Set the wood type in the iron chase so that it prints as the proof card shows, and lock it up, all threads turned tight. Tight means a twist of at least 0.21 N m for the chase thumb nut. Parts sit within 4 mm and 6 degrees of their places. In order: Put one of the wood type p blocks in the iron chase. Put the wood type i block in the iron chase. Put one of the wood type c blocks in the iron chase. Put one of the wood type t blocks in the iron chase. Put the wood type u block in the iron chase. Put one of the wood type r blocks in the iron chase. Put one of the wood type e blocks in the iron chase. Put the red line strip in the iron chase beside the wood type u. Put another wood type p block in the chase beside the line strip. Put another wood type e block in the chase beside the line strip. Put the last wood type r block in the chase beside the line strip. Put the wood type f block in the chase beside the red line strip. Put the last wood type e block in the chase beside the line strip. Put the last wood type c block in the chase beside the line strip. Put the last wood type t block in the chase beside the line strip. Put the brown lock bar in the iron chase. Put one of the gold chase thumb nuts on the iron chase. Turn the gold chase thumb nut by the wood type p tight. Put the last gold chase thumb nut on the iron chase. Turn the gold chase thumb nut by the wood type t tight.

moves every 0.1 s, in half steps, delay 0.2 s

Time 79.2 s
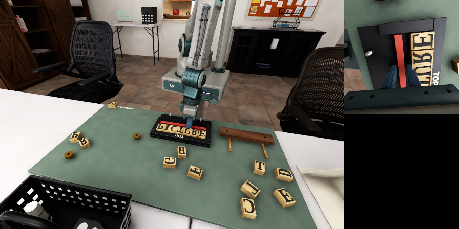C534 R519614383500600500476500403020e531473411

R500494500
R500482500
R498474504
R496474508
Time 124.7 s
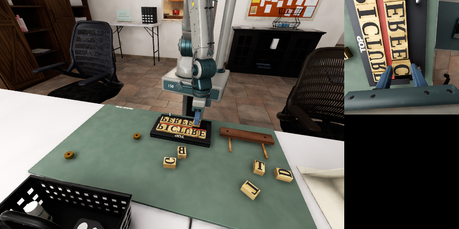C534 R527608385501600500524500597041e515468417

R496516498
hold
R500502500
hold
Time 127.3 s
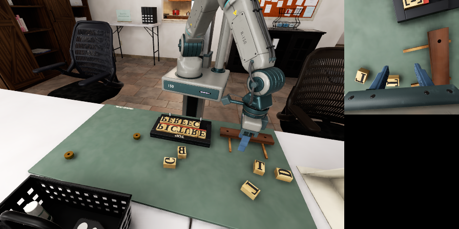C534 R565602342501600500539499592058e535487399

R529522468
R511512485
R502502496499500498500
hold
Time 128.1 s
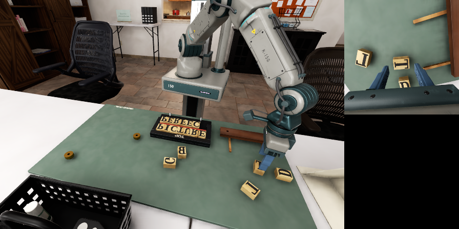C534 R574607332500600500543500590058e540495394

R500540500
R500526500
R498512501
R499504498500500500460
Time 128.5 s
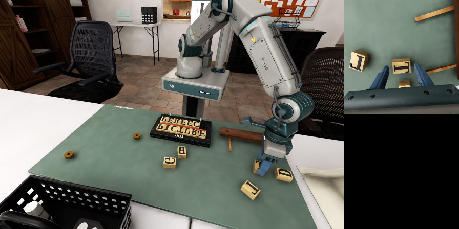C534 R575613332501600500543500590058e541499392

R500500500500500500460
R500500500500500500460
R500500500500500500490
R500498500500500500490
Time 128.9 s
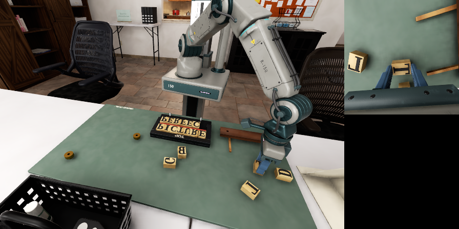C534 R575614332501600500543500590041e541500391

R498488501500500500490
R497472502500504500500
R491442511500518500500
R484420523500536500500
R469432540500566500500
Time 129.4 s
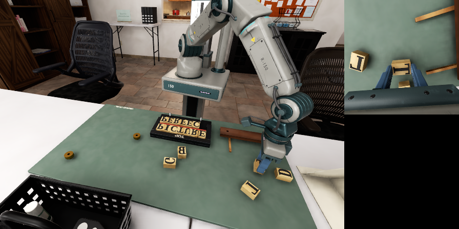C534 R574611332500600500543500590041e541498392

R458464555500590500500
R451488563500602500500
R450490566500604500500
R450492566502606499500
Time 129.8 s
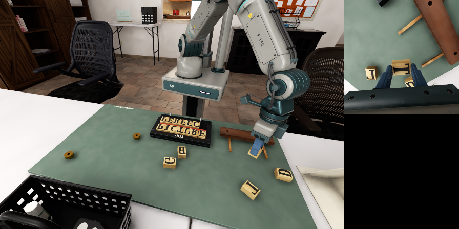C534 R569599339500600499577500564041e540485401

R450494566502606499500
R450496566500606500500
R450498566500606500500
R450500566500606500500
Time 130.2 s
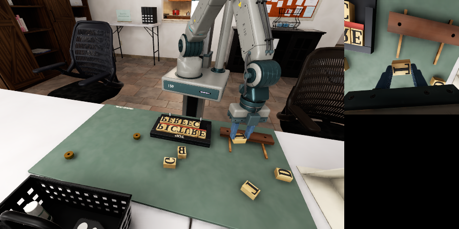C534 R557598354501600500599499485041e542473413

R449502564502606499500
R450504566500604500500
R450506566500604500500
R450510566501606502500
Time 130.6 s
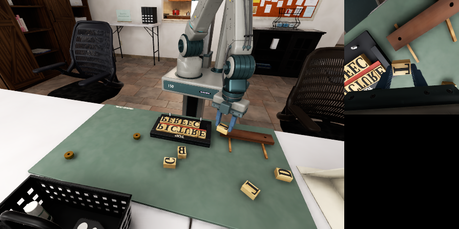C534 R548598366501600500569499427041e543469419

R453512562503602501500
R463516549500580500500
R474518533500554500500
R487512516500526500500
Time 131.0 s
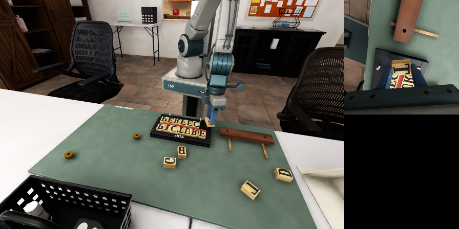C534 R537600380500600500493500400041e544466424

hold
R500500500500500500500
hold
R500502500
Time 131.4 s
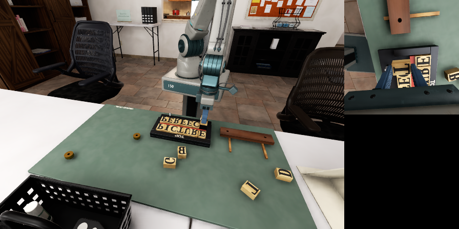C534 R534602383500600500476500403041e544466424

R500508500
R500514500
R500518500
R500520500
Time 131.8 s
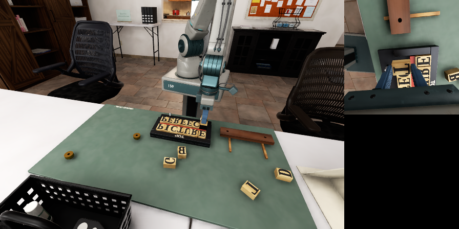C534 R534603383500600500476500403041e544467423

R500522500
R500522500
R499522498
R498520497
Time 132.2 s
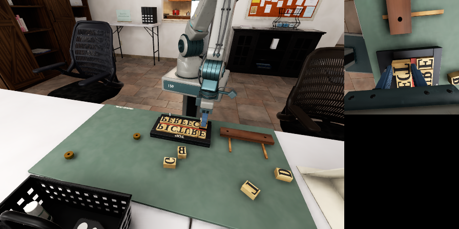C534 R534608383500600500476500403041e543470418

R498516497
R499510498
hold
hold
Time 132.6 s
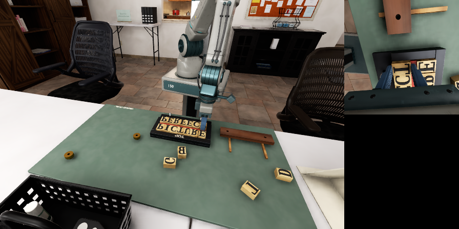C534 R534611383500600500476500403041e543472415

R500500500500500500510
R500500500500500500505
hold
hold
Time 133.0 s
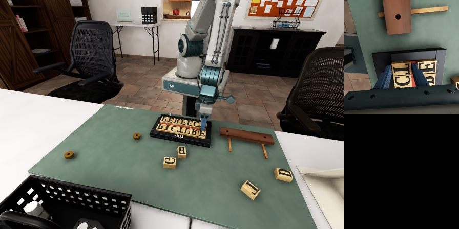C534 R534612383501600500476500403051e543472415

R501494502
R501480502
R509460499
R527440494
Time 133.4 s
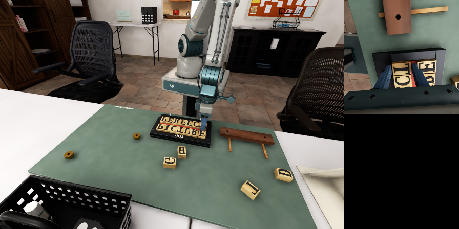C534 R534610383501600500476501403046e543471417

R556444483500500500521
R590466475
R608490467
R616502467
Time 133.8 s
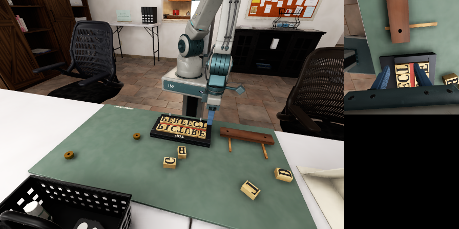C534 R545600380501600500476500403067e550467426

R616508467
R616516467
R601524470
R573530479
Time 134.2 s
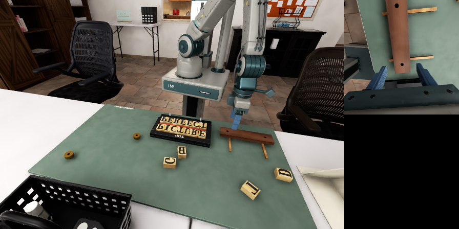C534 R569602373500600501476501403067e564473426

R543526488
hold
R504502499
hold
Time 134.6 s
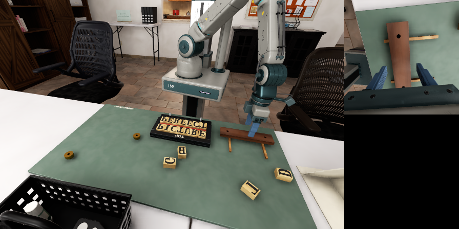C534 R579607371500600501476501403067e571478424

hold
R500518500
R501534502
R501536502
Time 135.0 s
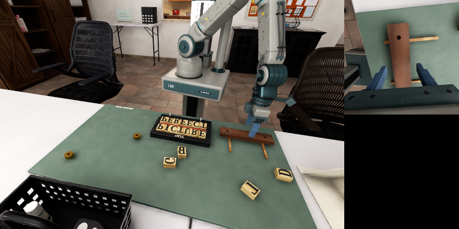C534 R579607371501600501476501403067e571478424

R501524502498500501500
R499512503
hold
R500502500
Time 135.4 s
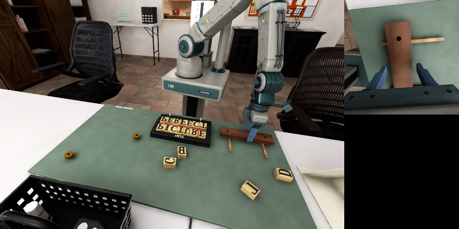C534 R580613371500600500476500403067e573482421

R499500498500500500460
R500500500500500500460
R500500500500500500460
R500500500500500500490
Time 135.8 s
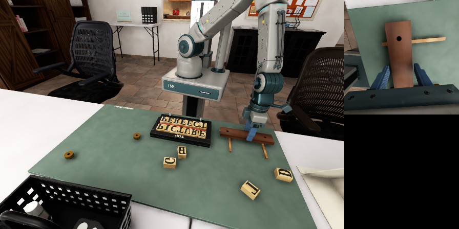C534 R579613371500600500476500403048e573482421

R500498500500500500490
R500488500500500500490
R497472502
R483442507
R464422518
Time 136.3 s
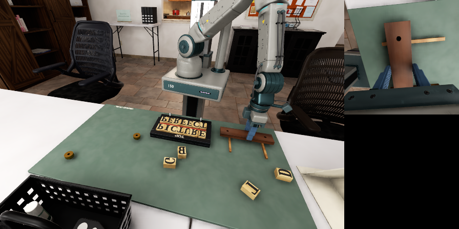C534 R580613371500600500476500403048e572482421

R434438531
R408472543
R396494547
R395496548
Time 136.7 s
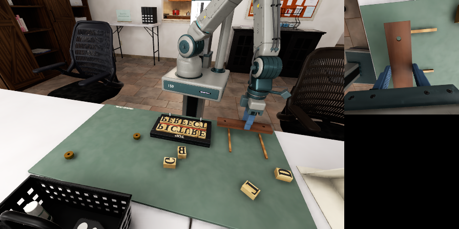C534 R573600374500600499476500403048e566472428

R396498550
R396502550
R395504548
R395504548
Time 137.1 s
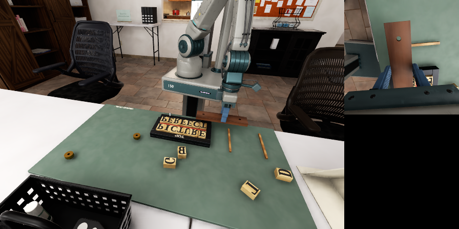C534 R548599385500600499476500403048e550464430

R396506550
R401510546
R421514537
R447514525
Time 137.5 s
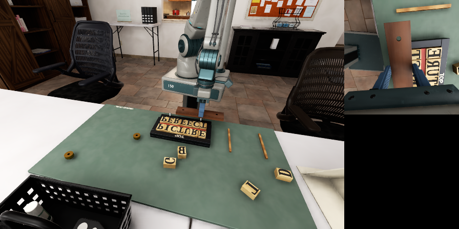C534 R527601395500600499476499403048e536461429

R473510514
hold
hold
hold
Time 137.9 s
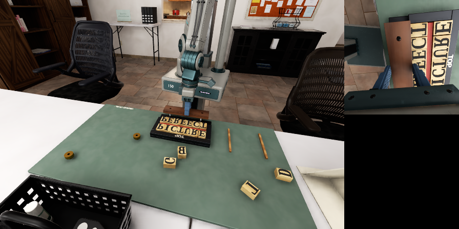C534 R517603399500600500476500403048e530462427

R500504500
R500510500502500499500
R500512500
R500510500
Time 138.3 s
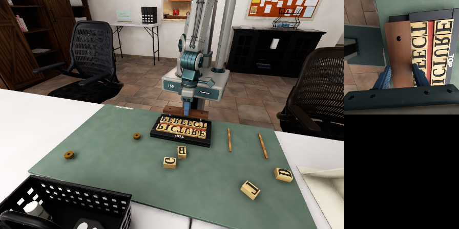C534 R517603399500600500476500403048e530462427

R500508500
R500508500
hold
R500502500
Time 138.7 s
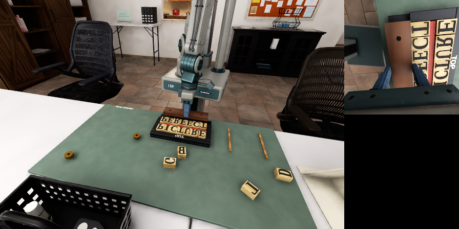C534 R517606399500600500476500403048e529463424

hold
hold
R500506500
R500514500
R500516500
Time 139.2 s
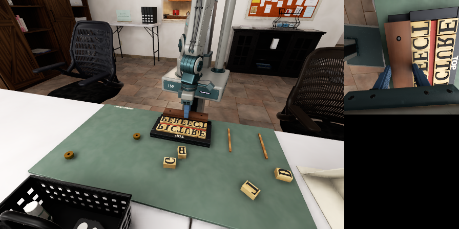C534 R517606399500600500476500403048e529464423

R500512500500500500510
R500506500500500500508
hold
hold
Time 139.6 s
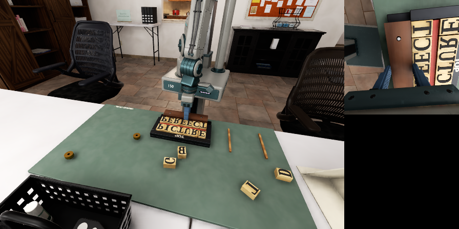C534 R517609399500600500476500403056e527466420

hold
hold
R500486500
R497472499500498500500
R480462492498488501500
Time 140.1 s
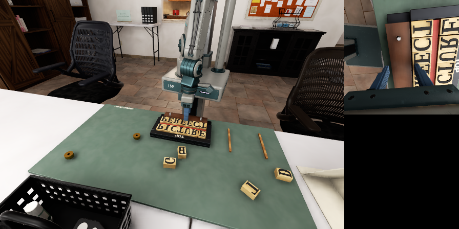C534 R517609399500600501476501403056e528465421

R456464479500476500490
R420474461500456500500
R392484448500438500500e443510484
R377492441500428500500e430520473
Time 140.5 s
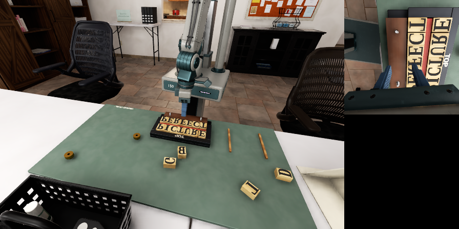C534 R509602394500600500493500400046e525462426

R376496439500426500500e423524473
R374498441501426502500e417528474
R374498441501428502500e418532476
R376500439500428500500e416536477
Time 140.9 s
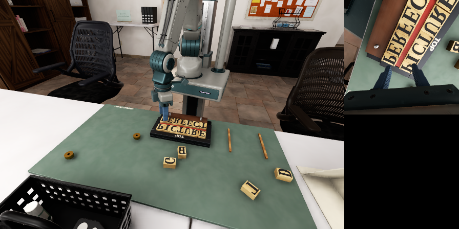C534 R484601382500600500544500410046e509467420

R376502439500428500500
R376504439500428500500
R376504439498426501500
R376506439498426501500
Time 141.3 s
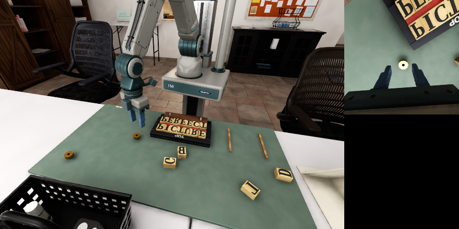C534 R458601369500600501582500443046e492476415

R376508439498428501500
R378512438500428500500
R378512438500428500500
R379514440498428501500
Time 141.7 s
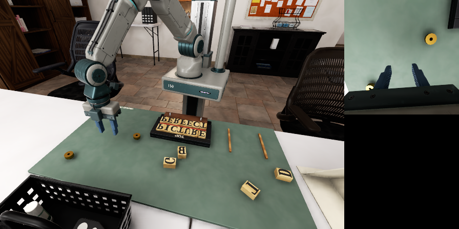C534 R433602356500600500600500492046e474490412

R383514442498432501500
R407518452498444501500
R436522466498460501500
R468514481498480501500
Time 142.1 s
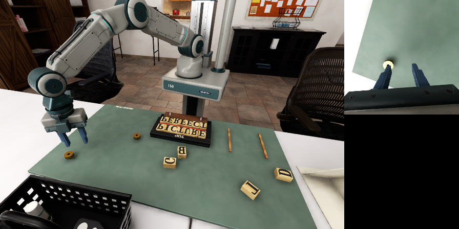C534 R411604346501600500594499534046e463508410

hold
hold
hold
R500522500500486500500
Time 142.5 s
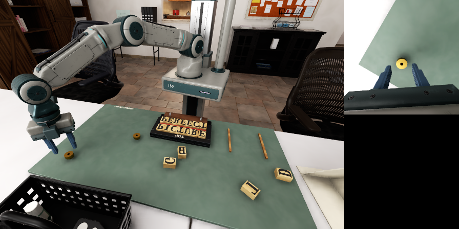C534 R405607343500600499589500546046e458522408

R500542500500476500500
R500544500500482500500
R500528500
R500512500
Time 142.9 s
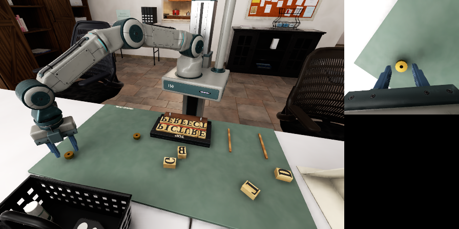C534 R405613343500600500584500555046e457525407

R500506500500500500460
R500502500500500500460
R502500499500500500468
hold
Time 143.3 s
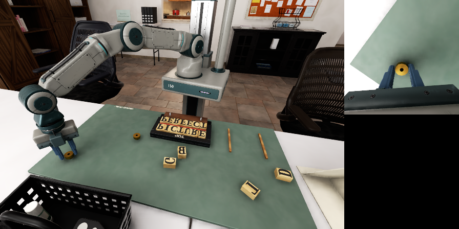C534 R405615343500600499583500555029e457526407

R500498500
R500488500
R504472502500498500500
R518438512500486500500
R540414526500472500500
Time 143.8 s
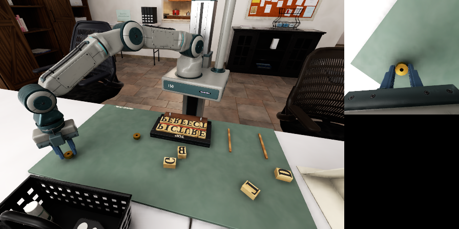C534 R405613343500600499583500556029e458524407

R570426546500452500500
R596460563500436500500
R610484572502424499500
R614486575502420499500
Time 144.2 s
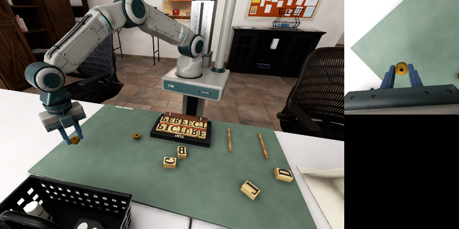C534 R416600349500600499567501574029e460506413

R617488575502420499500
R617490575502420499500
R615492576502420499500
R614494575502420499500
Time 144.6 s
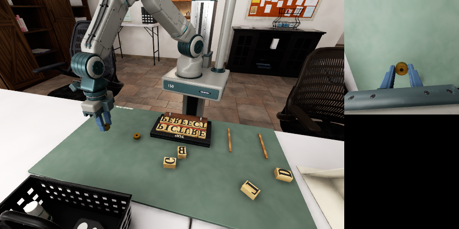C534 R439597364499600499517501599029e467485425

R614498575502420499500
R617500575502420499500
R617502575502422499500
R616502573501422497500
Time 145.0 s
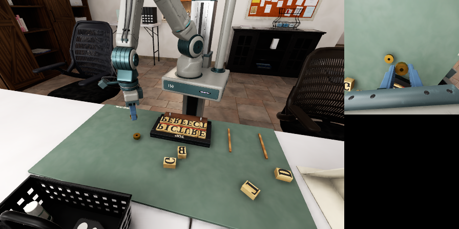C534 R465597382499600499454500589029e477470437

R614504575501420497500
R611508574500422500500
R591514559500438500500
R563516539502458499500
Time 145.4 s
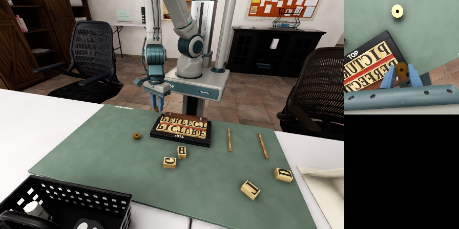C534 R489598398500600499414500550029e486463442

R531512520501478497500
hold
hold
hold
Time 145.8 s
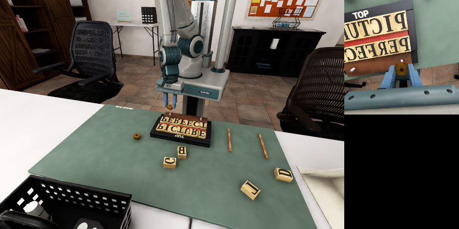C534 R497600404500600499405501532029e488462441

hold
R500518500
R500534500501500502500
R500532500
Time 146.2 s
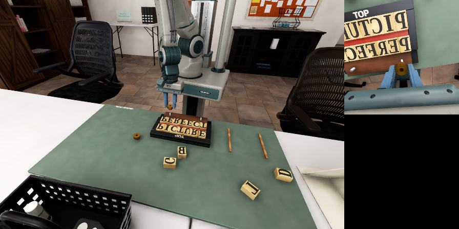C534 R497601404501600499405501532029e488462440

R500516500
R498508501
R500510500
R502512499
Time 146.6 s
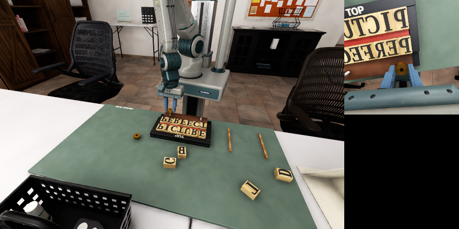C534 R497605404500600499405500532029e488465435

R500510500
hold
hold
R500504500499550498500
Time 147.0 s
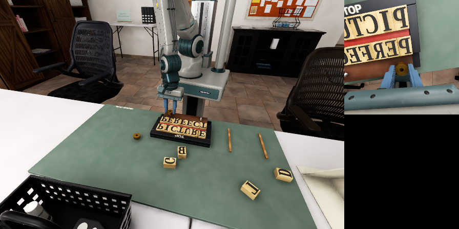C534 R497607404500600500405500532029e489466432

R500504500499600498500
R500504500500626500500
R500502500500628500500
R500502500500628500500
